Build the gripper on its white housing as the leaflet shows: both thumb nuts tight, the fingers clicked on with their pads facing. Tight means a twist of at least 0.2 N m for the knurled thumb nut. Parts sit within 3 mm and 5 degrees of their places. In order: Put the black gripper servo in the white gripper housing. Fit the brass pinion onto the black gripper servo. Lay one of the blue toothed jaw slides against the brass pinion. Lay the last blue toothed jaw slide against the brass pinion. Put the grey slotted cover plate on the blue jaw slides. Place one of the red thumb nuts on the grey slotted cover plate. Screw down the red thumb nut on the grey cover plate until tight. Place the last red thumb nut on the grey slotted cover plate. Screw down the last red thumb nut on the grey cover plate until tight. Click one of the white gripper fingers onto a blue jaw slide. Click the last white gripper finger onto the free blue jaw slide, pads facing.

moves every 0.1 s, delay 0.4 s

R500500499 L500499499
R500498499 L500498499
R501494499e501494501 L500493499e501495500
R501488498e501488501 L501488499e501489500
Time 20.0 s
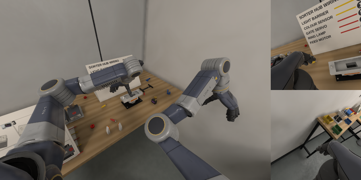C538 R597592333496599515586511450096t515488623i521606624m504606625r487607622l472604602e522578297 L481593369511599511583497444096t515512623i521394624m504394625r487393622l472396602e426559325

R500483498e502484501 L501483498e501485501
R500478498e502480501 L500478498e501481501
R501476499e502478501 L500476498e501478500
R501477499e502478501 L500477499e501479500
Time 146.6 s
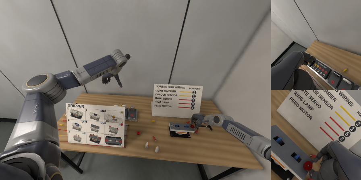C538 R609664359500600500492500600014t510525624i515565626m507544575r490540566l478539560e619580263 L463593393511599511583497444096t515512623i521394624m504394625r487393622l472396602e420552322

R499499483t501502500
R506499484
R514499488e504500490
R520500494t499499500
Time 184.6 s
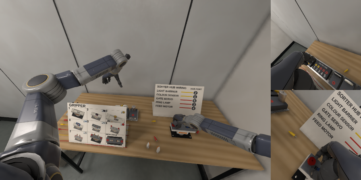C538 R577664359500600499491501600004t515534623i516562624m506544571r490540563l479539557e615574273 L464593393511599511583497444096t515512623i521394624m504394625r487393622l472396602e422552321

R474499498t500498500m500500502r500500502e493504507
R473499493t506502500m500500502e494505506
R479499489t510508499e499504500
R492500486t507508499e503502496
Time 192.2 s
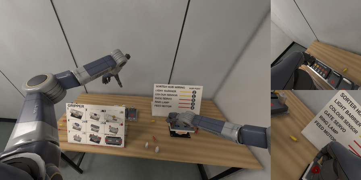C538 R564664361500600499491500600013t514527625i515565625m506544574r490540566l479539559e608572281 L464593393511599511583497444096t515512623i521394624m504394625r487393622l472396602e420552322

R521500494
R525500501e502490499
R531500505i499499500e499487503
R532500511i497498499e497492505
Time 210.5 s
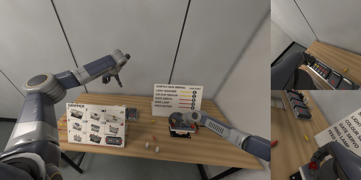C538 R570664360500600500447500585015t515530624i525560626m506559625r490543556l478542551e612583272 L464593393511599511583497444096t515512623i521394624m504394625r487393622l472396602e420552322

R499500498500516500500
R499501498500515500500t511537482m499485492e494490510
R499500498500515500500e498505502
R499500498500516500500
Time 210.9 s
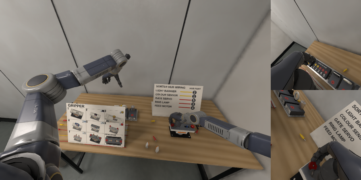C538 R570665360499600499465501594015t512530624i524561626m506559625r490543556l478542551e612575275 L464593393511599511583497444096t515512623i521394624m504394625r487393622l472396602e420552322

R499501498500516500500
R499500498499516499500
R499500498499516499500t513538482m498485493
R499500499500516500500e495509504
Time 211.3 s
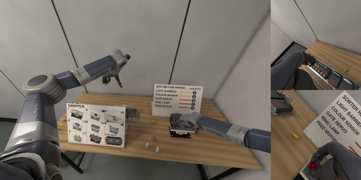C538 R571665360499600500487500599015t512530624i524560626m507559625r490543556l478542551e611574277 L464594393511599511583497444096t515512623i521394624m504394625r487393622l472396602e420553322

R500500499500516500500
R501500499500516500500
R501500499500514500500
R501500499500511499500
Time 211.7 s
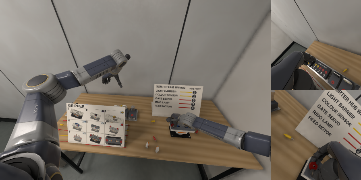C538 R570665360499600499511501599015t513530624i524560626m505560625r490543556l478542551e610578277 L464593393511599511583497444096t515512623i521394624m504394625r487393622l472396602e421552322

R501500499500506499500
Rt514538482i496477489m501484492
hold
hold
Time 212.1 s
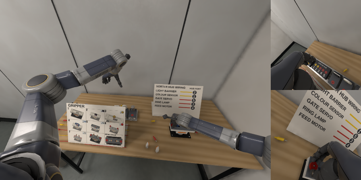C538 R570665360499600500530500595014t512530624i524560626m504560625r490543556l478542551e608581278 L464593393511599511583497444096t515512623i521394624m504394625r487393622l472396602e421552322

Ri501476489m500489494
hold
Rt506526490i503483494m500494497
R495500501500500501500t499506498i502496499m500502501
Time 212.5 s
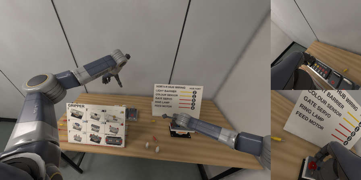C538 R571665360500600500532500595015t515530624i518562626m506557624r490543556l478542551e608581278 L464593393511599511583497444096t515512623i521394624m504394625r487393622l472396602e420552322

Rt497498500i501501500m500506503
Rt497497500i499502500m500508503
Rt499496500i499503500m500508502
Rt500496500i499505500m500509501r500499501l500500501
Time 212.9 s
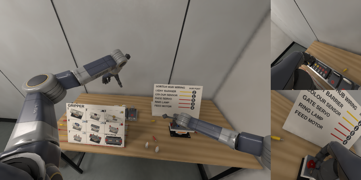C537 R572665360500600499533501595012t518530624i519562626m506552621r490543556l478542551e608581278 L463593394511599511583497444096t515512623i521394624m504394625r487393622l472396602e420552322

R498499499i502506500m501510501r500498504l501498503
Rt500499500i503506499m501507501l501497504
Ri504501499r500499507l500499504
R500498499t500501500i502499500l500500502
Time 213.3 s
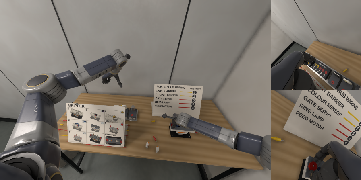C538 R571665360499600499532501595024t515525624i518566626m505561624r490543556l478542551e608581278 L464593393511599511583497444096t515512623i521394624m504394625r487393622l472396602e421552321

R500497499500497500500i503498500r500500504l500500502
R500498499500485500500t500501500r500500502e505491497
R500499498500475500500r500500502l501500502
R500499498500470500500e505482499
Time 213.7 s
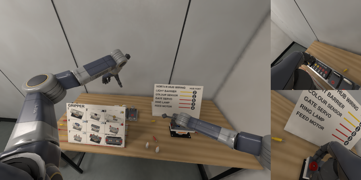C538 R570665360499600499532501595030t515524624i522570625m506568625r490541563l478540556e608581278 L464593393511599511583497444096t515512623i521394624m504394625r487393622l472396602e420552322

R499500498500470500500l501500502
R500499499501475500500
R500498500501479500500
R500499499501480500500
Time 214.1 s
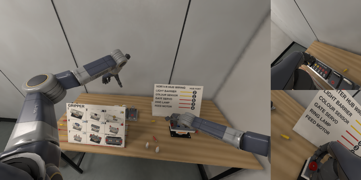C538 R570665360500600498500502600029t515525624i524568625m506568625r490541565l478540558e611576277 L464593393511599511583497444096t515512623i521394624m504394625r487393622l472396602e420552322

R499499499500478500500e504531486
R499499498500477500500
R499500497500485501500
R500501498500494500500t500503500i500498500m500497500
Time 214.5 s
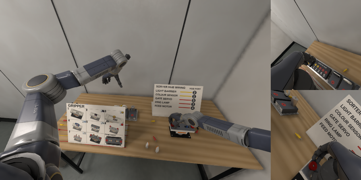C538 R571664360500600500466501594029t515525624i524568625m506568625r490541566l479540559e612574276 L464593393511599511583497444096t515512623i521394624m504394625r487393622l472396602e421553321

R499501499t500504500i500496500m500495500
R498500499501500500500t500504500
R499500499t500501500i500496500m500495500
R500500499500500500500t500499500i500496500m500495500
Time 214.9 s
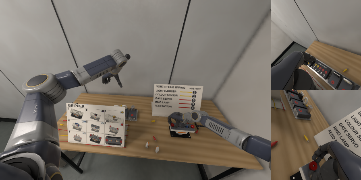C538 R570665360500600499446501584028t515525624i524568625m506568625r490541566l479540559e612584272 L464593393511599511583497444096t515512623i521394624m504394625r487393622l472396602e420552322

Ri500496500m500498500
Ri500496500m500501500
Rt500506499i500499500m500497499
Rt502521494i499493497m500490496r500500498l500500499
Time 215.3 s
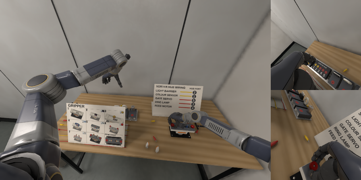C538 R570665360500600500445500584021t515527624i524563625m506562626r490541566l479540559e612584272 L464593393511599511583497444096t515512623i521394624m504394625r487393622l472396602e420552322

R500499498500501500500t502523493i498491496m499488495r500500497l500500497
R500499499500506500500i498490496l501500497
R500499499500511500500t502524492i498488496m499487494r500500497
R500499499500514500500t502526491r500500497l501501498
R500499499500515500500i498488496l500500498
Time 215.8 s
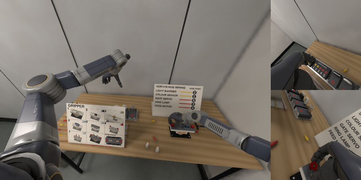C538 R570665360500600499446500584018t515529624i524561625m507561625r490541565l479540558e612584272 L464593393511599511583497444096t515512623i521394624m504394625r487393622l472396602e420552322

R500499499500515500500t504525491m500487494r500500497l500500498
R500499499500516500500t506525491l500500498e493479514
R501499499500516500500t507529488i497487495m499485493r500501497l500501498
R501499499500516500500t509533486i497486494m499483491l500501498
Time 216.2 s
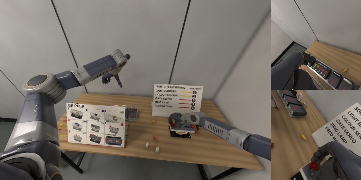C538 R570665360500600499461501592016t513530624i524560625m506560625r490541561l479540555e612577274 L464593393511599511583497444096t515512623i521394624m504394625r487393622l472396602e421552322

R501499498500516500500t510536483i497484493m499481490r500501498
R501499499500516500500t512535484r500501498l500501499
R501499499500516500500t513535484l500501499
R500499498500516500500t514535484m494479489r500501499e495509504
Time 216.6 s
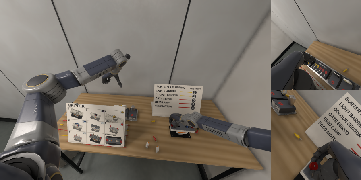C538 R570665360500600499483501598015t510530624i524560624m506561625r490541558l478541553e611572278 L464593393511599511583497444096t515512623i521394624m504394625r487393622l472396602e421552321

R499499498500516500500
R498499498500515500500t515535483r500501500
R497499498500514500500
R497499498500512500500
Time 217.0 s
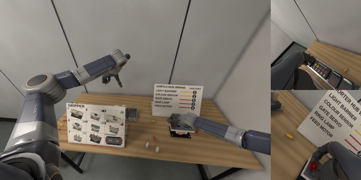C538 R571665360499600500507500600015t509531623i525559624m511561625r490542556l478542551e610576277 L464593393511599511583497444096t515512623i521394624m504394625r487393622l472396602e420552321

R493498499500506501500t514534484i495481492m496488494
hold
R493498500500500500500
Rt515533484i498478491m499498499
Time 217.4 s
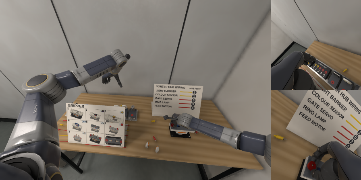C538 R572665360500600500529500596010t512533623i525561625m509554623r490543556l478542551e608580278 L463593393511599511583497444096t515512623i521394624m504394625r487393622l472396602e420552321

R492498502500499501500t512530485i500480492m500499499
hold
R498499500500500500500
hold
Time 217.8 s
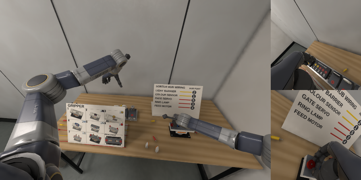C537 R572665360501600500533500594004t513535623i521562625m506545618r490543556l478542551e608580279 L463593394511599511583497444096t515512623i521394624m504394625r487393622l472396602e420552322

Rt504529486i495481493m499493498
Rt500515492
Rt501516492i497485494m499494498
Rt502517491i498483493m500494498
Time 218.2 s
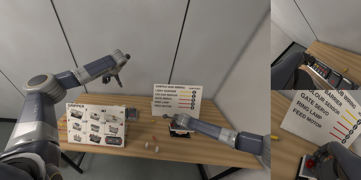C537 R574665360502600500535499594000t517545619i524555623m506547619r490543556l478542551e608580278 L463593394511599511583497444096t515512623i521394624m504394625r487393622l472396602e420552322

Ri497482493
Rt502518490i495481492m499494498
R500499499500500500500i497479491m500495498
hold
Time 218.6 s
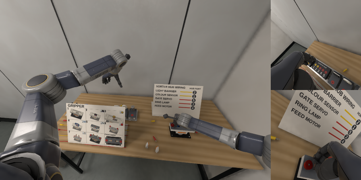C538 R574665360502600500535499594000t518552617i523555624m506543618r490543556l478542551e608580278 L463593393511599511583497444096t515512623i521394624m504394625r487393622l472396602e420552321

Rt502514491i492482492m499494497
Rt502512493
hold
Ri496481492
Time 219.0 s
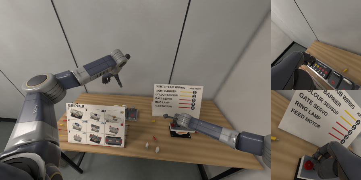C538 R575665360502600500536499593000t518559615i527552624m505540619r490543556l478542551e608580277 L463593393511599511583497444096t515512623i521394624m504394625r487393622l472396602e420552321

Rt504513492i497480491m499495498
hold
Rt502511493i494482492m500496498
Rt501497500i498493496m501508502r500499502l500499501
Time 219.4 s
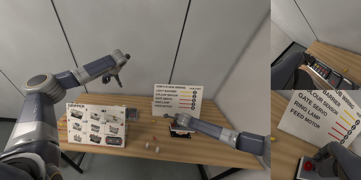C538 R575664360502600500536499593000t515559616i522553625m505538618r490543556l478542551e609580278 L464593393511599511583497444096t515512623i521394624m504394625r487393622l472396602e420552321

Rt499476507i500510500m501523506r500499504l501498506
Rt499469509i500514501m501529507r500498506l501498505
R496500497t498466510i501514501
Ri501513501m501523508l500500502
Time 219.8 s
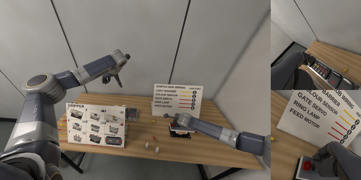C538 R575664360502600500536499593000t516559616i525552625m505538619r490543556l478542551e609580277 L463593393511599511583497444096t515512623i521394624m504394625r487393622l472396602e420552321

Rt499477505i499506500m501510502r500500502l500500502
Rt501489501r500500502
Rt501497500m500502500r500500502l500500502
Rt500501500r500500502
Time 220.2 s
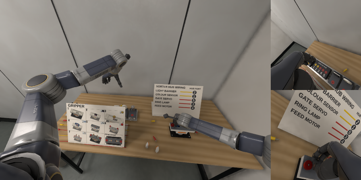C538 R575664360502600500535499594013t514537622i525565626m506564625r490541562l479540556e609580278 L464593393511599511583497444096t515512623i521394624m504394625r487393622l472396602e420552322

hold
Rt500502500
Rl501499501
hold
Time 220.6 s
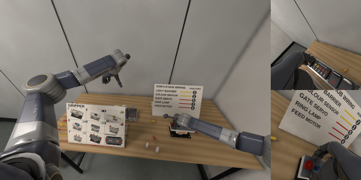C538 R574665360502600500535499594031t515523625i524569626m506569625r490541565l478540559e609580278 L464593393511599511583497444096t515512623i521394624m504394625r487393622l472396602e421552322

hold
R493498499500499501500t500501500i500499500m500499500
R486498499500496502500
R488498499500490502500
R494499499500483501500
R497499499500479501500e505487498
R497499499500476501500
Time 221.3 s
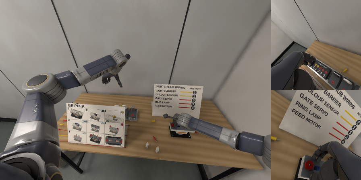C538 R572664360501600500533500594029t515525625i524569626m506569625r490541566l479539560e608580278 L464593393511599511583497444096t515512623i521394624m504394625r487393622l472396602e420552322

R496500498501475501500
R496500498501476501500
R496499499500478500500
R497498500500481500500
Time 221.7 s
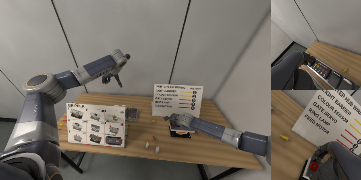C538 R569664360499600499507501600028t515525625i524568626m506568625r490541566l479539560e610576277 L464593393511599511583497444096t515512623i521394624m504394625r487393622l472396602e420552322

R496499500501482500500
R496500498500481501500
R497499498500485501500
R499500498501492500500t500501499
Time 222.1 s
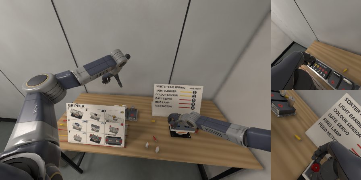C538 R568664360499600499472500596028t515525625i524568626m506568625r490541566l479539560e610572278 L464593393511599511583497444096t515512623i521394624m504394625r487393622l472396602e420552322

hold
R499501499500500500500
Ri500494500m500495500
Rt499500500
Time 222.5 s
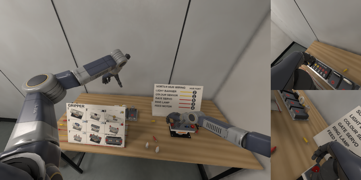C538 R566664360498600499451500587029t515524625i524568626m506568625r490541566l479539560e611580274 L464593393511599511583497444096t515512623i521394624m504394625r487393622l472396602e420552322

Ri500494500m500495500
Ri500494500m500495500
Ri500494500m500495500
Ri500494500m500495500
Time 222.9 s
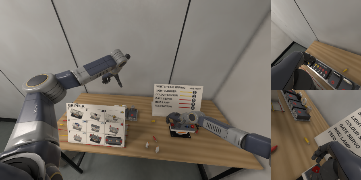C538 R566665360498600500450499587026t515524624i524565626m506566625r490541566l479539560e611581274 L464593393511599511583497444096t515512623i521394624m504394625r487393622l472396602e421552322

Ri500493500m500495500
Ri500493500m500495500
Rm500495500
Rt500506500i499496499m500498499
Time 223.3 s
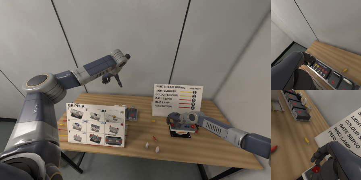C538 R566665360498600500450499587020t515524624i524558626m506560625r490541566l479539560e611581274 L464593393511599511583497444096t515512623i521394624m504394625r487393622l472396602e420552322

Rt501516496i497493496m500494496r500500498l500500498
Rt502521494i497492496m499492495r500500497
Rt501518495l501500497
Rt500518494i499494498m499489495r500500497l501501497
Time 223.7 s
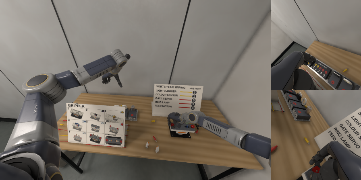C538 R566665360498600500450499587015t515524624i524551626m506555626r490541566l479539560e611581274 L464593393511599511583497444096t515512623i521394624m504394625r487393622l472396602e421552322

Rt500519493i498492497m499487494r500500497
Rt500522491i497490495m499487493l500500498
Rt501523490i496487494m499487493r500500497l500500498
Rt502524488i495485492m500486492l500500498
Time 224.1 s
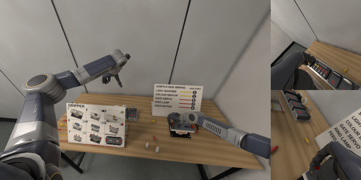C538 R566665360498600499450500586000t518534622i522545623m506554625r490541563l479539557e611581274 L464593393511599511583497444096t515512623i521394624m504394625r487393622l472396602e421552322

Rt503524487m500486491r500501497l500501498
Rt503525486i493481490m498484491l500501498
Rt503525487
R501499498500500500500r499501499l500501499
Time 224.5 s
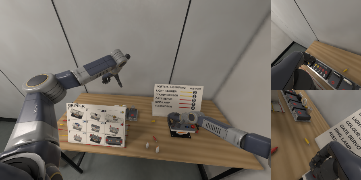C538 R566665360498600500450499586000t517542621i524547625m506550623r491541559l479539554e612581274 L464593393511599511583497444096t515512623i521394624m504394625r487393622l472396602e421552321

Rt504525487m498483491r499501499l500501499
Ri493483491m498483490
Rt505524487r500501499
R502500497t504523488i493484491m498484490
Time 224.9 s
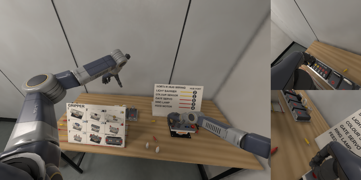C538 R565665360498600500450499586000t516544620i524547624m506548624r491541557l479541552e611581274 L464593393511599511583497444096t515512623i521394624m504394625r487393622l472396602e421552321

Rt502511495i497494496m499495495r500499502l500500501
Rt500491503i500511501m501513501r500499504l501498506
Rt500479504i500521501m501520502r500499506l501498507
Rm500515501r500499504
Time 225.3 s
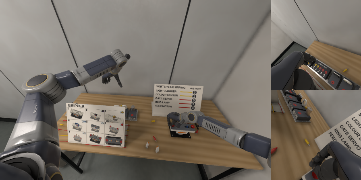C538 R565665360498600500449499586000t515545620i524547625m506548624r490543556l478542551e611581274 L464593393511599511583497444096t515512623i521394624m504394625r487393622l472396602e421552321

Rt498479503i500513500m499512500r500500502l500499504
Rt498487501m499505500r500500502l500500502
Rt499494500r500500502
Rt500501500r500500502
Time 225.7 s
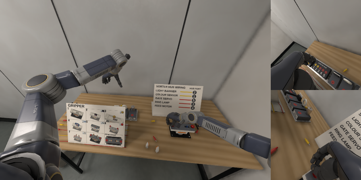C538 R565665360498600500449499586017t517532623i524564625m507564626r490541562l479539558e611581275 L464593393511599511583497444096t515512623i521394624m504394625r487393622l472396602e421552322

Rr500500502
R501499498t500504500
R506498498500502499500t500502500r500499501
R510498498500504499500r500499501
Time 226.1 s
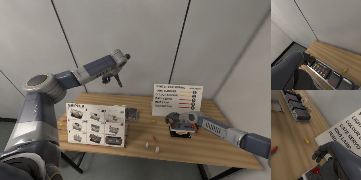C538 R565665360498600500450499586033t515522624i524569625m506569625r490541564l479539560e611581274 L464593393511599511583497444096t515512623i521394624m504394625r487393622l472396602e420552321

R510498498500504499500
R507498499501503498500
R503499499
R501499499500500500500
hold
